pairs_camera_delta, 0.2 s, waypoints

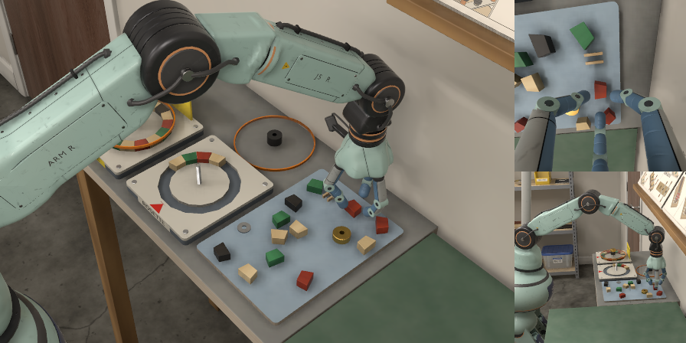R 176 50 1324, 1 72 69, 100 -5 4, 34, tips 0 -26 147, 22 13 147, -21 12 146. Base. Camera 1002, -1 -72 -69

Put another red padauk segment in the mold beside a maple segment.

position x=+0 y=+6 z=+7 rotation rx=+0.2 ry=-0.9 rz=-0.8 grip=-1 thumb thumb_x=+0 thumb_y=+0 thumb_z=+0 index index_x=-1 index_y=-1 index_z=+0 middle middle_x=+1 middle_y=+0 middle_z=+0 | base forward=-1 left=+0 turn_left=+0.0
